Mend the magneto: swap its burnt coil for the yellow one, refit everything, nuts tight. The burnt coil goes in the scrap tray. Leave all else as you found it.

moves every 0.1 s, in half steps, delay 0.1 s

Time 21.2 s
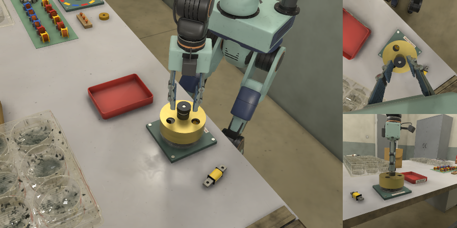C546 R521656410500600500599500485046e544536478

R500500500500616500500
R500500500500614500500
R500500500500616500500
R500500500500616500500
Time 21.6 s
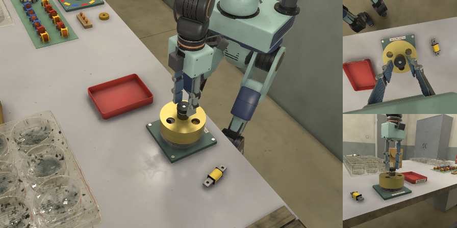C546 R521656410500600500541499409046e551535476

R500500500500614500500
R500500500500616500500
R500500500500616500500
R500500500500616500500
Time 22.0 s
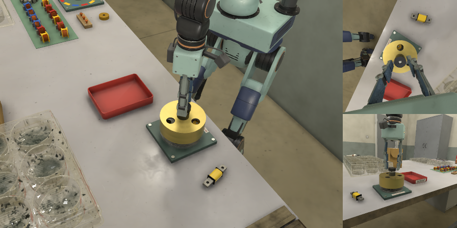C546 R521656410500600499457499410046e557536473

R500502500502616501500
R500502500502614501500
R500502500500616500500
R500500500500616500500
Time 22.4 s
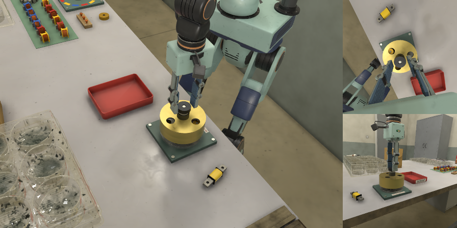C546 R521656410500600500403500475046e563538470

R500502500500614500500
R500500500500608500479
R500500500500568500500
R500500500500524500500
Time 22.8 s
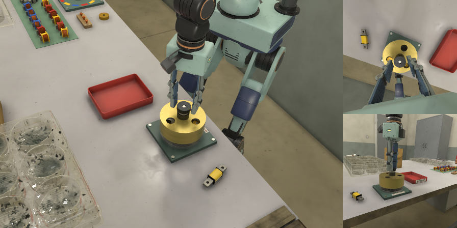C546 R521656410500600500410500543044e567539468

hold
hold
hold
hold
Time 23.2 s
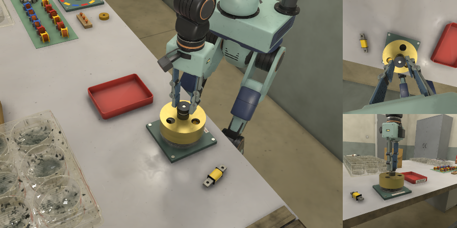C546 R521656410500600500412500547037e568539467

hold
R500500500500450500500
R500500500500402500500
R500500500500386500500
R500500500500384500500
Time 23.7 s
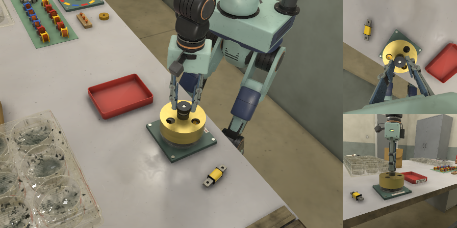C546 R521656410500600500400500492037e564538469

R500500500500382500500
R502500501500386500500
R502500501498384499500
R502500501498384499500
